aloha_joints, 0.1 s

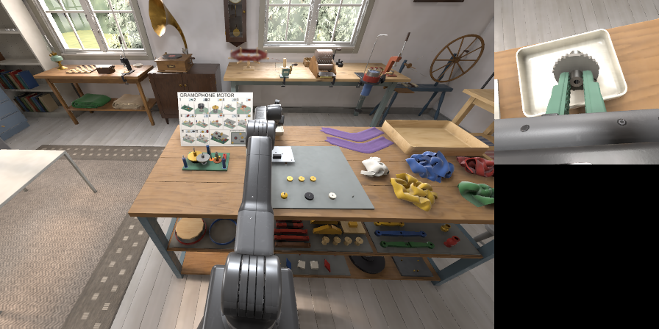R joints 2 82 15 -5 38 6, 987 -111 69, 70 -8 -71, -11 -99 0, 15. Torso joints 430. Base. Head 3 41. Camera -82 3 680, 75 3 -66, 5 -100 0
[0.038, 1.435, 0.256, -0.079, 0.669, 0.112, 0.14, 0.430, 0.000, 0.000, 0.000, 0.045, 0.720]

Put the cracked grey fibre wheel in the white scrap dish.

[0.038, 1.462, 0.255, -0.082, 0.640, 0.115, 0.00, 0.430, 0.000, 0.000, 0.000, 0.043, 0.721]
